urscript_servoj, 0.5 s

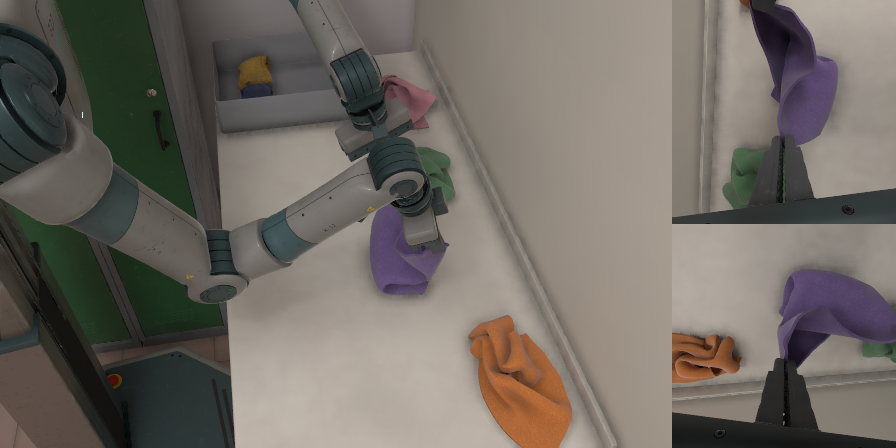R joints 21 -10 8 109 -3 -106 7, 639 -194 174, 39 13 -91, 21 95 22, 3. L joints 78 14 -105 95 59 -69 6, 626 -19 167, 28 -7 -96, -96 -11 -27, 4. Torso joints 937. Base. Camera 258 -855 1029, 20 65 -73, 95 -30 -1
servoj([0.3721, -0.1763, 0.1379, 1.8982, -0.0465, -1.8524, 0.1228]) # right
rq_move(250) # right
servoj([1.3647, 0.2516, -1.8251, 1.6579, 1.0355, -1.1989, 0.0964]) # left
rq_move(247) # left
set_torso([0.937])
set_base([0.000, 0.000, 0.0000])

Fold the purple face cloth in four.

servoj([0.3581, -0.1730, 0.1356, 1.9875, -0.0479, -1.8583, 0.5086]) # right
rq_move(255) # right
servoj([1.4108, 0.2558, -1.8372, 1.7387, 0.9679, -1.2572, 0.1575]) # left
rq_move(242) # left
